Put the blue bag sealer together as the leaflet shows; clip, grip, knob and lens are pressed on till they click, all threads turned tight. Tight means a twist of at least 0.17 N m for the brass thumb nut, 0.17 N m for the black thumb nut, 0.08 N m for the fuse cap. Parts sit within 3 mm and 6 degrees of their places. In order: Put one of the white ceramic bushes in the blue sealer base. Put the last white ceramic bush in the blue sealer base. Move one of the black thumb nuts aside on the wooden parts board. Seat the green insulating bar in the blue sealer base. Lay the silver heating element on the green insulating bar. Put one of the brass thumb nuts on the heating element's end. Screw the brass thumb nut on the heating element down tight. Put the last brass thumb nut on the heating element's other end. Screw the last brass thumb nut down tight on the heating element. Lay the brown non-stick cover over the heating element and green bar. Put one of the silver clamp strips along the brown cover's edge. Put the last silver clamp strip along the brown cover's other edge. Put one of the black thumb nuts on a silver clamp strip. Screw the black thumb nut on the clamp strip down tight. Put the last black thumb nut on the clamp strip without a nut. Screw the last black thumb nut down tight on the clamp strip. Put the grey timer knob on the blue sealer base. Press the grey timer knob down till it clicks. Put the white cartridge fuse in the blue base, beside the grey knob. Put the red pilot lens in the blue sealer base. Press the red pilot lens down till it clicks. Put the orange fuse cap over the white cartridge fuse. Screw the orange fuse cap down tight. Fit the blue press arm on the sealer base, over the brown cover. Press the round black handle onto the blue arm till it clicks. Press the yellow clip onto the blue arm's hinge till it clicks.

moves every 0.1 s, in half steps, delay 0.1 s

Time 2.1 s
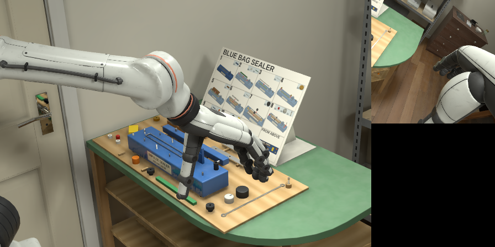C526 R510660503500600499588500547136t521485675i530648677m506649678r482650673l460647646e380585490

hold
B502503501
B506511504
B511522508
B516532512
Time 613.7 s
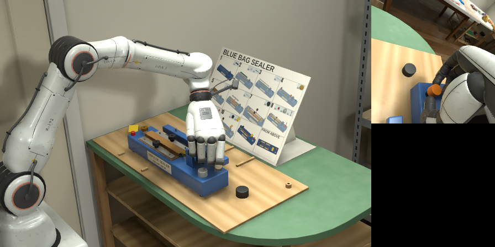C526 R510721621500600498515498401015t525541654i525591657m509563602r486558591l469557582e424622595

Rt485507500i514494500
Rt492507500i508494499
Rt499507499i500494498
Rt503508498i496493498
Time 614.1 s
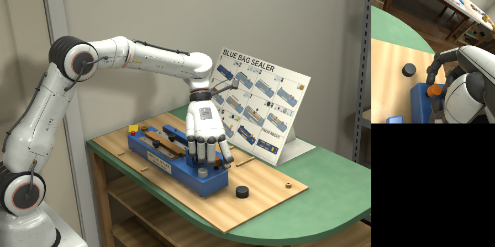C526 R510721622500600498515498401007t509546655i541586657m509563602r486558591l469557582e424622595

Rt504507498i496494498
Rt504504499i497496499
Rt504502499i496498499
Rt505501499i495498499
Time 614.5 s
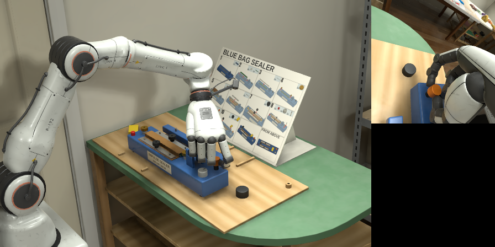C526 R510721621500600498514498401001t512550654i538582656m509563602r486558591l469557582e424622595

Rt507501499i494499499
Rt508501498i494499498
Rt509502498i494498498
Rt509503498i494497498
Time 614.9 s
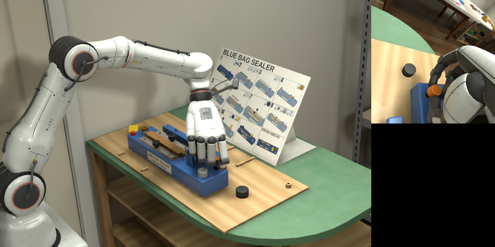C526 R510721621500600498515498401006t517547654i532585657m509563602r486558591l469557582e424622595

Rt508504498
hold
Rt502497500i499503500
Rt501495500i499505500
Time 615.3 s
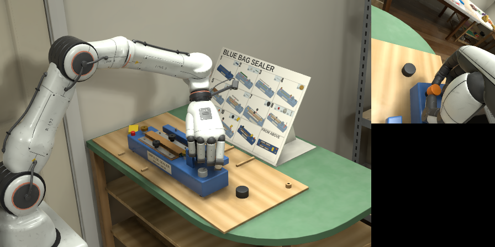C526 R510721621500600498515498401008t526545654i525587656m509563602r486558591l469557582e424622595

Rt499495500i500505500
Rt493497500i505502500
Rt487502500i512498500
Rt484506500i514495500
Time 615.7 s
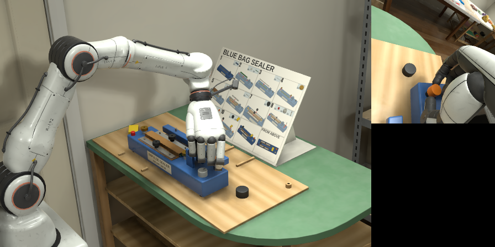C526 R510721621500600498515498401016t521540654i528592657m509563602r486558591l469557582e424622595

Rt489507500i511494500
Rt496506500i503494500
Rt502507499i498493499
Rt504508498i496493498
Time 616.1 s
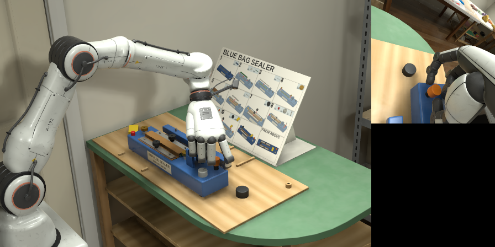C526 R510721622500600498515498401005t509547654i540584657m509563602r486558591l469557582e424622595

Rt504505499i496495499
Rt504503499i497497499
Rt505502499i496498498
Rt506502499i495499498
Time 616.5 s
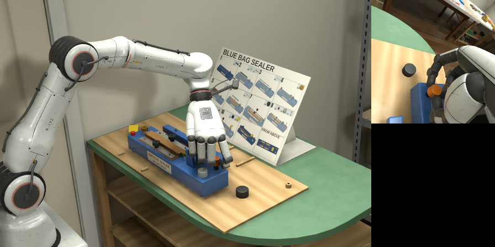C526 R510721621500600498515498401002t512549654i538582657m509563602r486558591l469557582e424622595

Rt508501498i494499498
Rt508502498i493498498
Rt508502498i493498498
Rt508503498i495497498
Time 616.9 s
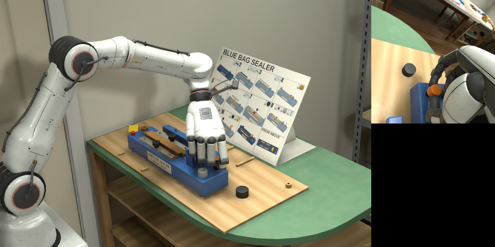C526 R510721621499600498515498401006t520547654i530586657m509563602r486558591l469557582e424622595

hold
Rt503498500i499502500
Rt502495500i499505500
Rt501494500i499505500
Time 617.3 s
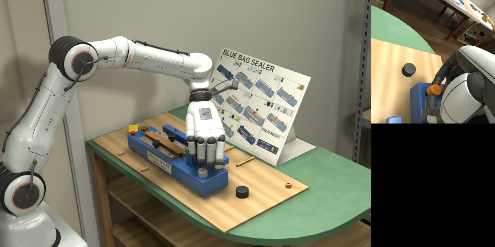C526 R510721621500600498515498401009t526545654i525587657m509563602r486558591l469557582e424622595

Rt495496500i503503500
Rt488500500i509500500
Rt484504500i514496500
Rt486506500i513494500
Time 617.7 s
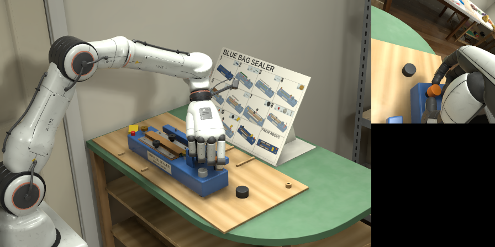C526 R510721621500600498515498401015t518541654i532591657m509563602r486558591l469557582e424622595

Rt493507500i506494500
Rt500507500i499493499
Rt504509499i496493498
Rt504506499i496494499
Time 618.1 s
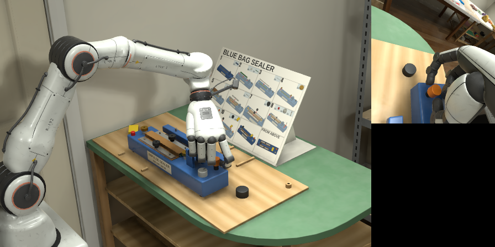C526 R510721622500600498515498401003t510548654i539582656m509563602r486558591l469557582e424622595

Rt504504499i497497499
Rt504502499i496498499
Rt506501498i496499498
Rt507501498i495499498
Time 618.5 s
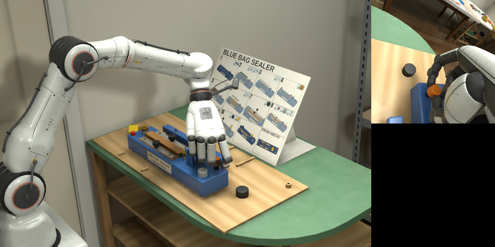C526 R510721621500600498515498401001t513550654i537582657m509563602r486558591l469557582e424622595

Rt508501498i494499498
Rt508502499i493499499
Rt508503499i494498499
Rt507503499
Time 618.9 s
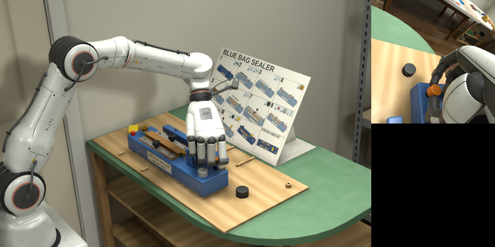C526 R510721621499600498515498401006t520547654i530585656m509563602r486558591l469557582e424622595

Rt504504498
Rt502501499i499499499
Rt502496500i499504500
Rt502494500i499506500
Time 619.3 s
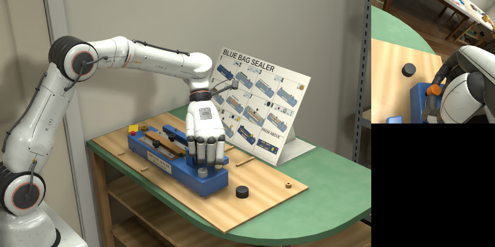C526 R510721621500600498515498401008t525545654i525587657m509563602r486558591l469557582e424622595

Rt500495500
hold
Rt498499500
Ri501500500
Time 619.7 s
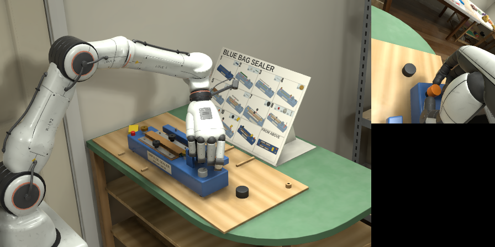C526 R510721621500600498515498401017t525540654i524592657m509563602r486558591l469557582e424622595

Rt500501500i500500499
Rt500501500i499500500m500499502r500499502l500499501
Ri499501500m499499504l501498503
Rt499501500i500499500r500499502
Rt499505500i500495500m500500502
Ri501495500
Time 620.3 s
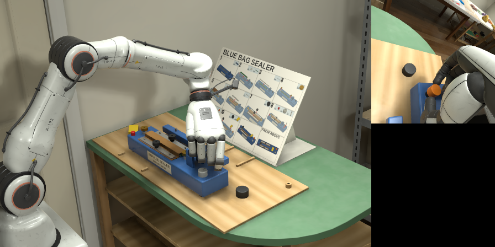C526 R510721621500600498515498401016t525541654i524593656m509562605r486557593l470555584e424622595

Ri501495500
Rt500502501i500495500
Rt500497500i500495500
Rt500499500i500499499m500500499l500500499
Rt501501499i501497498m500500496r500500496l500501497
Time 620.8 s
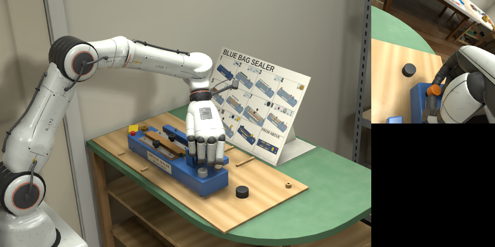C526 R510721621500600498515498401010t524543654i525586657m509562605r486557594l470555585e424622595

Rm500499495l501501496
Rt501504499i501495498m500500495r500500496l501501496
Rm500500495r500500496l501501496
Rt500503499m500500496r500500496
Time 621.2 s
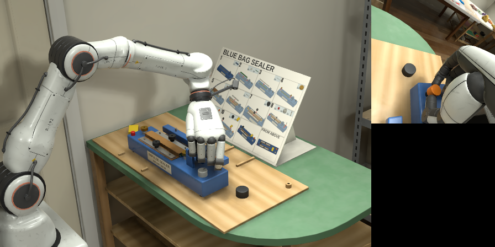C526 R510721621500600498515498401008t525545654i525586656m509562600r486557589l470556580e424622595

Rm500500496r500501496l500501497
Rm500500496r500501496l500501497
Rm500501496l500501497
Rm500501497r499501497
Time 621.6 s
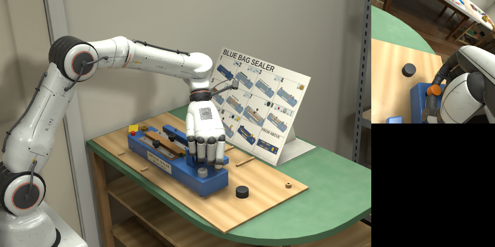C526 R510721621500600498515498401007t525545654i525586656m509562594r486558584l470558576e424622595

hold
Rm500501499r499502499
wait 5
Ri500497499m500500501r500500501l500500501
Rt500497500i500503500m500500503r500499503l500499502
Rt499495500i501505500m500500504r500499503l501499503
Rt495496500i506503500m500500504r500499503l501499503
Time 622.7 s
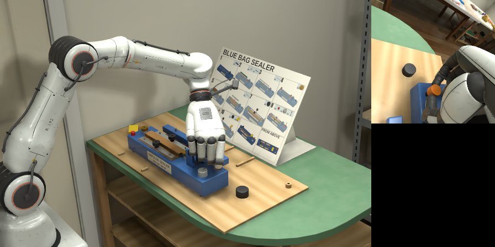C526 R510721621500600498515498401009t524545654i525587657m509563593r486559583l469558576e424622595

Rt489501500i511499500m500500503r500500503l501500503
Rt485506500i514495500m500500503r500500503
Rt487507500i510494500l501500502
Rt495507500i504494500m500500502r500500502
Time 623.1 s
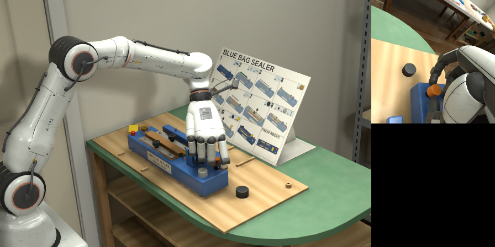C526 R510721622500600498515498401009t511545654i539587657m509563598r486559588l469557579e424622595

Rt501507499i499493499m500500502
Rt504508498i496493498l500500501
Rt504506499r500500501
Rt503504499i496497498m500500501
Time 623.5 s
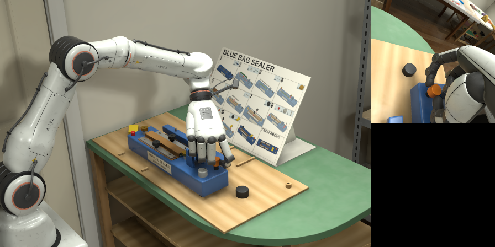C526 R510721622500600498514498401000t511551654i540580656m509563600r486559589l469557581e424622595

Rt504503499i496498499l501500501
Rt505501498i495498498r500500501
Rt507501498i494499498
Rt508501498i493498498
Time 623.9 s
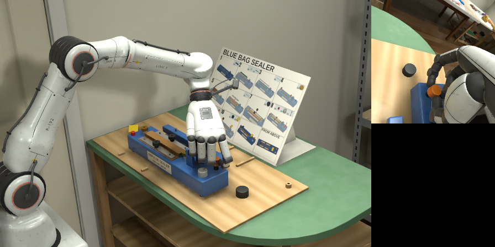C526 R510721622500600498515498401001t513550654i537582657m509563601r486559590l470557582e424622595

Rt509502498i494498498
Rt508503498i494497498m500500501
Rt507504498
Rt504499500i497501500
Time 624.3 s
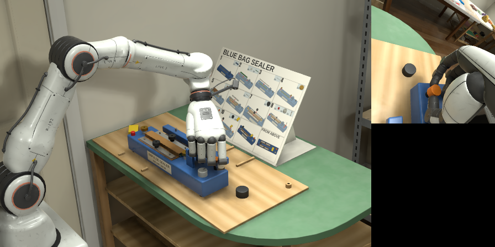C526 R510721621499600498515498401007t520546654i529585657m509563601r486559591l470557582e424622595

Rt503496500i499503500
Rt501495500i499505500
Rt497496500i502503500
Rt491500500i509500500
